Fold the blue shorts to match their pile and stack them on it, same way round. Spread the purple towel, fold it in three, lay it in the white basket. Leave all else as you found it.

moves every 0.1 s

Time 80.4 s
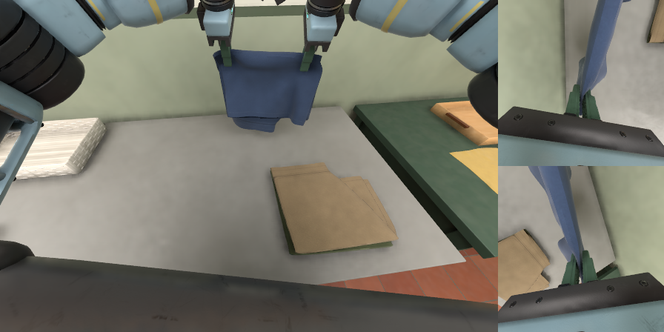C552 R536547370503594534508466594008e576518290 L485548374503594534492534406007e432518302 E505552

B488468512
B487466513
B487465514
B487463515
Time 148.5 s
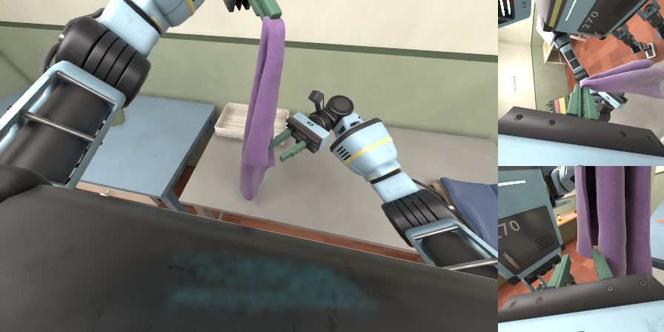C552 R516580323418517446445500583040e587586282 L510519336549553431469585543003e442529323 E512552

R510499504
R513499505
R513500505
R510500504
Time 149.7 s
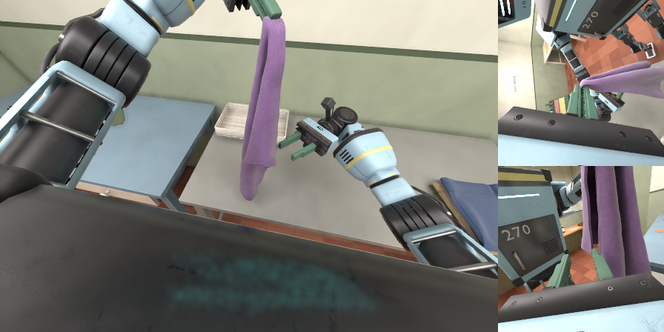C552 R524581325416502446446500584040e587589280 L510519336549553431469585543003e442529323 E512552

R501506500492501513500
R501507500492501514500
R501507500491501514500
R501508500490500515500e488511496
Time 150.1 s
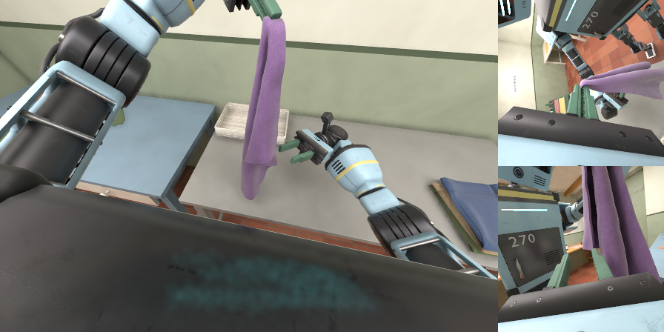C552 R524585325418475448447500585040e582595278 L510519336549553431469585543003e442529323 E512552

R501508501491500515500
R501508501491501514500
R501508501491501514497
R501508501491501513500
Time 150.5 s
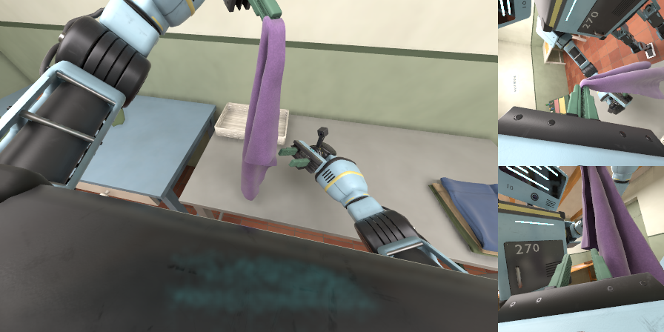C552 R525588326426451454448500585037e576599276 L510519336549553431469585543003e442529323 E512552

R501507501493500511500
R501504500496500507500
R500501500
hold
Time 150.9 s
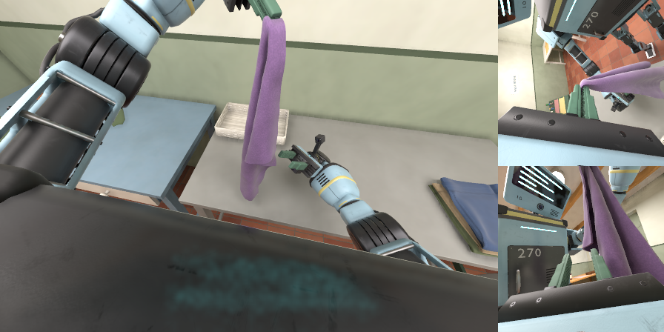C552 R525590326430442457448500585037e572601275 L510519336549553431469585543003e442529322 E512552

hold
hold
hold
hold
hold
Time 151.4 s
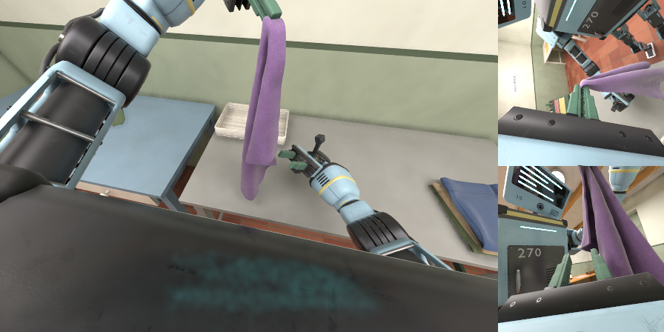C552 R525590326430443457448500585037e572601275 L510519336549553431469585543003e442529322 E512552

hold
hold
hold
hold
hold
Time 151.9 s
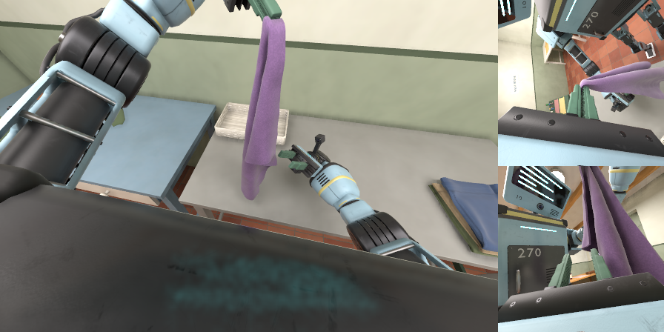C552 R525590326430443457448500585037e572601275 L510519336549553431469585543003e442529322 E512552

R497500497
R494500494
R491500492
R490500491
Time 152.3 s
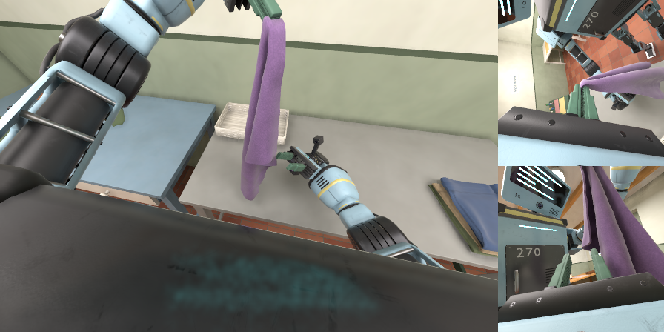C552 R523590324430443457448500585037e572603273 L510519336549553431469585543003e442529323 E512552

R490499491
R489499492
R489498492
R489497493
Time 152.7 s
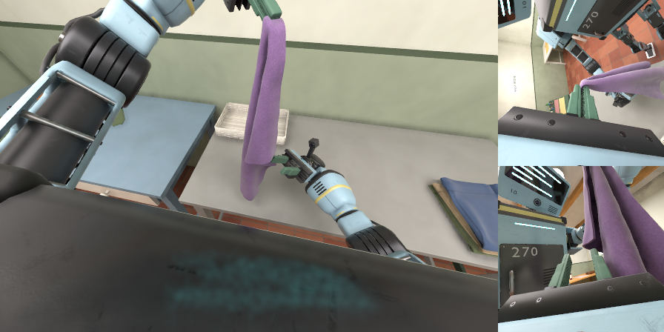C552 R518589320430443457448500585037e572607269 L510519336549553431469585543003e442529322 E512552

R489493494
R489490494
R491490494e504503495
R493491494
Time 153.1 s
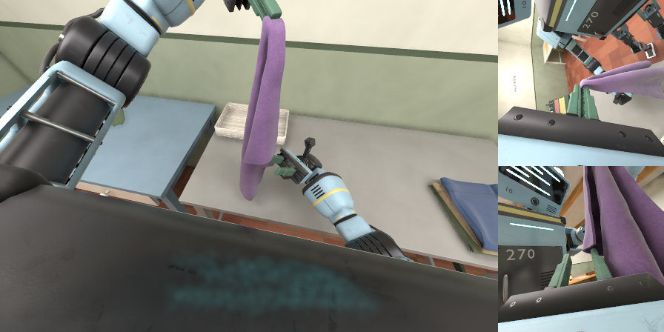C552 R513586318430443457448500585037e572609267 L510519336549553431469585543003e442529323 E512552

R494492495
R495494496
R497497498
hold
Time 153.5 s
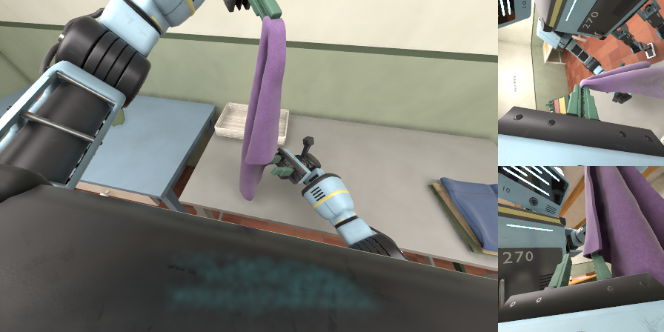C552 R511583316430443457448500585037e572610265 L510519336549553431469585543003e442529323 E512552

hold
hold
hold
hold
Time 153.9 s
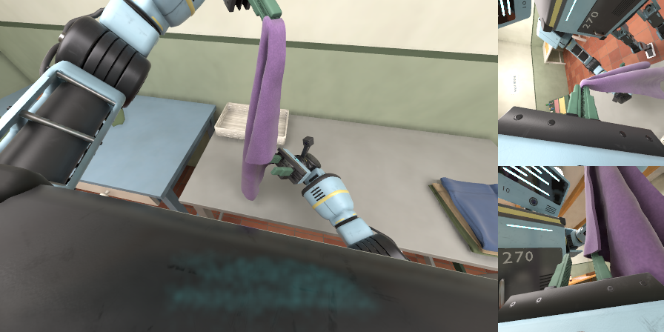C552 R511583316430443457448500585037e572610265 L510519336549553431469585543003e442529322 E512552

hold
hold
hold
hold
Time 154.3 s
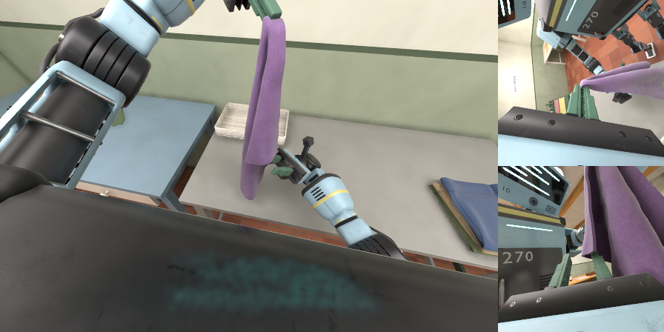C552 R511583316430443457448500585037e572610265 L510519336549553431469585543003e442529322 E512552

hold
hold
hold
hold
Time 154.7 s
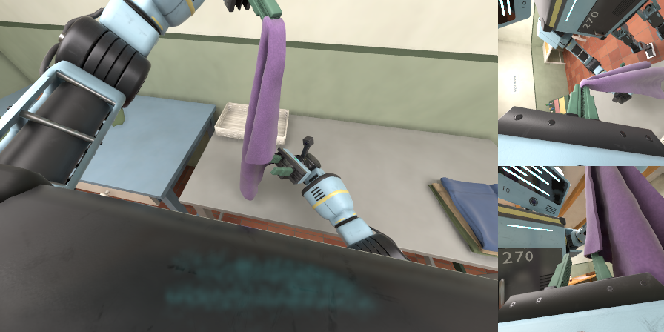C552 R511583316430443457448500585037e572610265 L510519336549553431469585543003e442529323 E512552

hold
hold
hold
hold
hold
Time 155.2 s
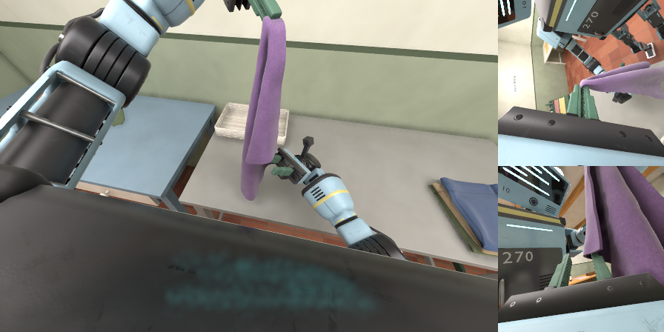C552 R511583316430443457448500585037e572610265 L510519336549553431469585543003e442529323 E512552

hold
hold
hold
hold
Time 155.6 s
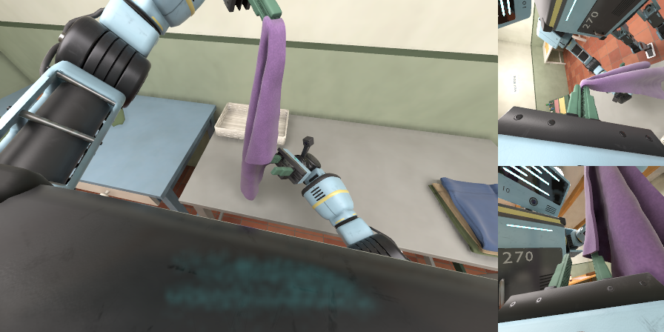C552 R511583316430443457448500585037e572610265 L510519336549553431469585543003e442529323 E512552

hold
hold
R501499500500500500491
R502499499500500500483
R504499500
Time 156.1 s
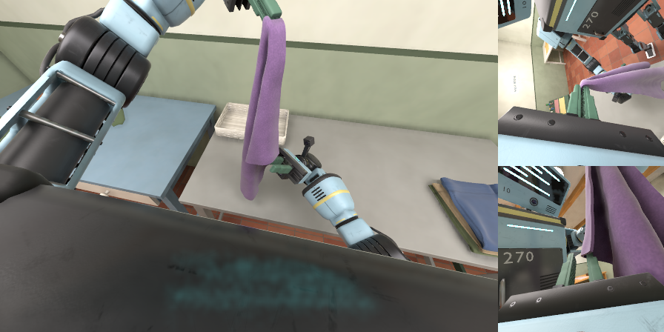C552 R512583316430443457448500585020e573610265 L510519336549553431469585543003e442529322 E512552

R504499501500500500493
R504498502
R504499502
R503500502
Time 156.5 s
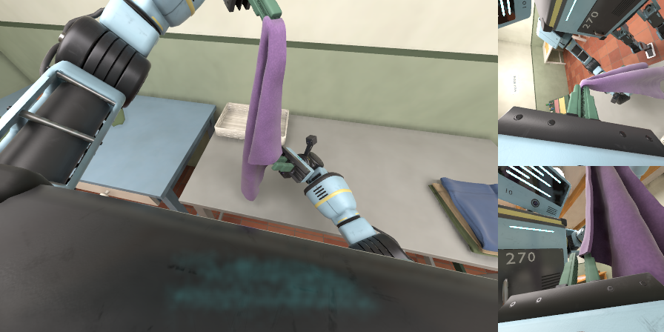C552 R513582316430443457448500585013e573610266 L510519336549553431469585543003e442529322 E512552

R502500501
hold
R501500500500500500487
hold
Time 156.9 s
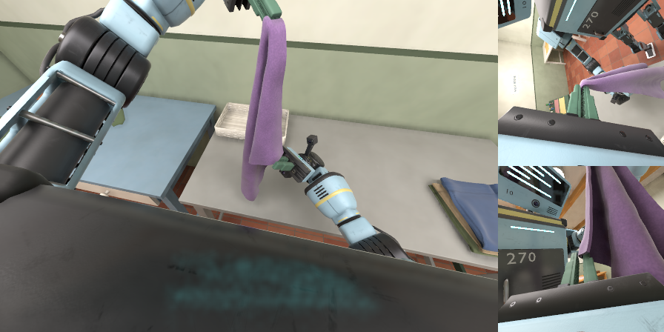C552 R514582317430443457448500585003e574610266 L510519336549553431469585543003e442529323 E512552

hold
hold
hold
hold
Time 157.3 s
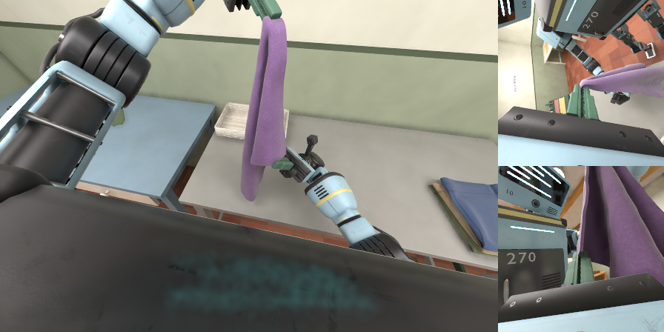C552 R514582317430443457448500585002e574610266 L510519336549553431469585543003e442529323 E512552

hold
hold
hold
hold
hold
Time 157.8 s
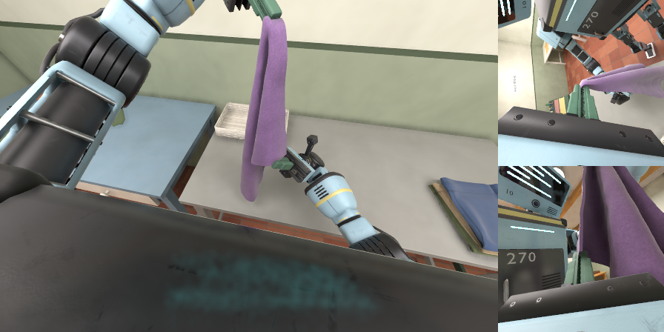C552 R514582317430443457448500585002e574610266 L510519336549553431469585543003e442529323 E512552

hold
hold
hold
hold
hold
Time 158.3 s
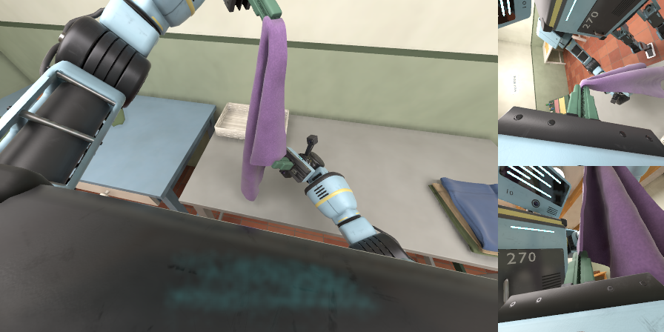C552 R514582317430443457448500585002e574610266 L510519336549553431469585543003e442529323 E512552

hold
hold
hold
hold
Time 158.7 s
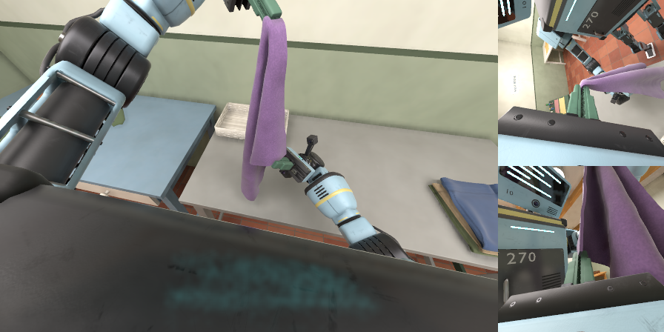C552 R514582317430443457448500585002e574610266 L510519336549553431469585543003e442529323 E512552

hold
hold
hold
R503498500500502497500 L499500501501498499500
R507496499500504494500 L499501502501495499500
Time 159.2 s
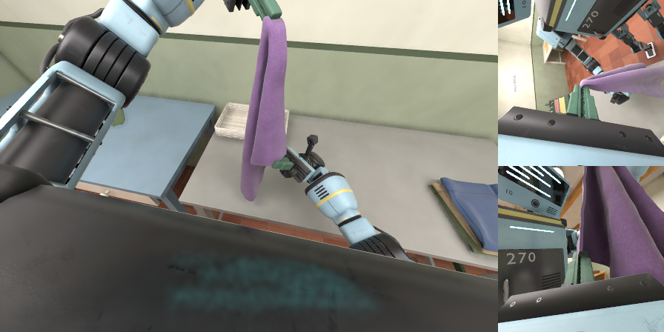C552 R514582317430443457448500585002e575610265 L510519336549553431469585543003e441530323 E512552

R510495499500506493500 L499501503501494498500
R510495499500506493500 L499502503502494498500
R511495498500506492500e514504487 L498502504503494498500
R512495498500507491500e515504487 L498501504503494498500
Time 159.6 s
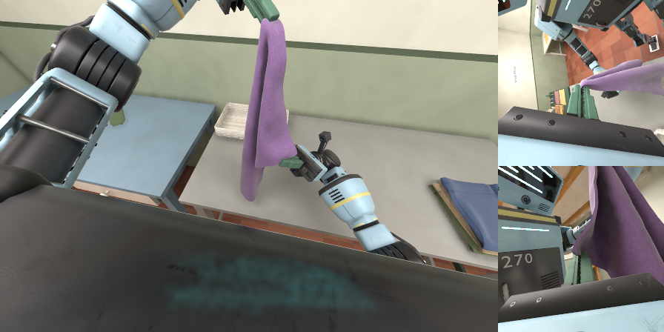C552 R519580316420453464457506590002e582611261 L509520338557554438467584543003e435532323 E512552

R512494499501508490500 L498501504503493498500
R513493499501508490500 L499502505503493498500
R514492499501508490500 L499501505504493497500
R515492499501508490500 L498501505505493497500
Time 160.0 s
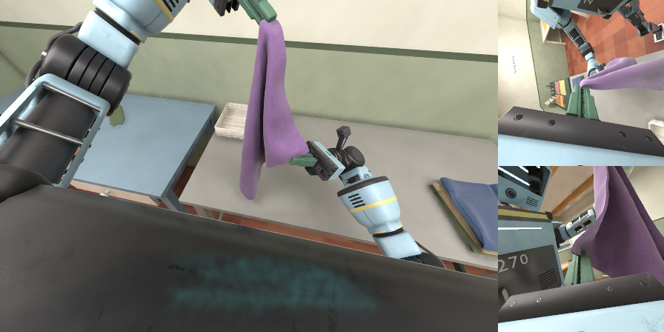C552 R524577315410466474469510595002e592610256 L508520340565555448465583543003e429535323 E512552

R515492498502508490500 L498502504505494498500
R515491499503508489500 L498502504505494498500
R517491502503509489500 L498502505505494498500
R518490505503509489500 L498502506506494497500
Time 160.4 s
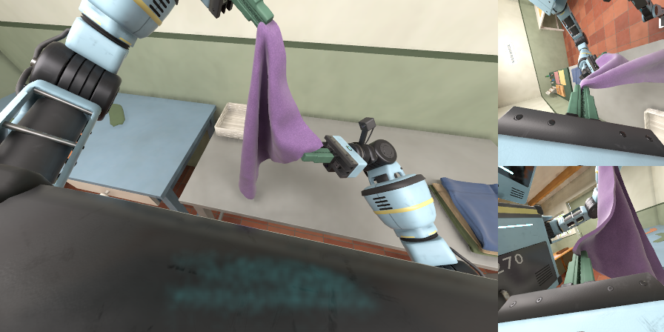C552 R531573315403482485483510598002e603606252 L507521342571556458463581546003e424537323 E512552

R520490509504509488500 L498502506507494497500
R521489512505509488500 L498502505508494498500
R521488515505510488500 L498502505509494498500
R521488517505509488500e521476504 L498502506509494498500e485501497
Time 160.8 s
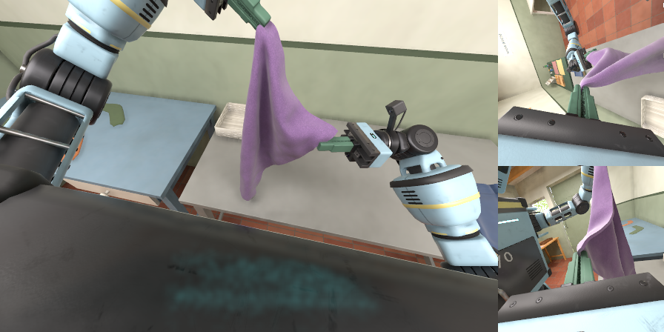C552 R539569319400498496496506600002e612598252 L507522344576557470462577551003e418539322 E512552

R520488518505509487500 L497502506509495498500
R519488518505508487500 L497502506510495498500
R517487517505507487500 L497503506510495499500
R516486517505507486500 L497502506511495500500
